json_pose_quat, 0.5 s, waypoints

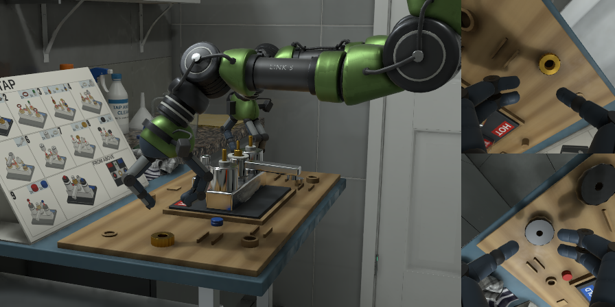R 565 -278 51, 0 0 -100, -86 51 0, 49, tips 0 -34 131, 12 33 132, -12 33 132. L 513 235 68, -1 0 -100, 76 65 -1, 46, tips 0 32 130, 12 -31 130, -12 -31 131. Base. Camera 52 1174 379, 34 -92 -21, -94 -35 0
{"right": {"position": [0.565, -0.278, 0.051], "rotation": [0.002, -0.497, 0.868, 0.001], "gripper": 0.049, "thumb": [0.000, -0.034, 0.131], "index": [0.012, 0.033, 0.132], "middle": [-0.012, 0.033, 0.132]}, "left": {"position": [0.513, 0.235, 0.068], "rotation": [0.003, -0.420, -0.907, 0.004], "gripper": 0.046, "thumb": [0.000, 0.032, 0.130], "index": [0.012, -0.031, 0.130], "middle": [-0.012, -0.031, 0.131]}, "base": [0.000, 0.000, 0.000]}

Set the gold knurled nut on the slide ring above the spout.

{"right": {"gripper": 0.050, "index": [0.012, 0.032, 0.132]}, "left": {"position": [0.516, 0.263, 0.047], "rotation": [0.001, -0.414, -0.910, 0.001]}}
